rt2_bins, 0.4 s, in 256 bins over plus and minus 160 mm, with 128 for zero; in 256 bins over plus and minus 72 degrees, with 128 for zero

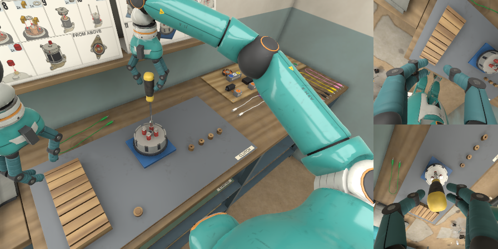R 597 -118 316, -1 -1 -100, -80 -61 1, 42, tips 0 -30 145, 12 29 147, -12 29 147. L 479 209 292, 0 0 -100, 50 -87 0, 30, tips 0 24 145, 12 -23 147, -12 -23 147. Base. Camera 130 133 692, 50 -47 -73, -60 -79 9

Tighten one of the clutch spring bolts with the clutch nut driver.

0 127 128 128 129 128 219 169 128 128 128 128 128 128 128 128 128 128 128 128 128 128 128 195 128 128 128 128 128 128 128 128 128 128 128 128
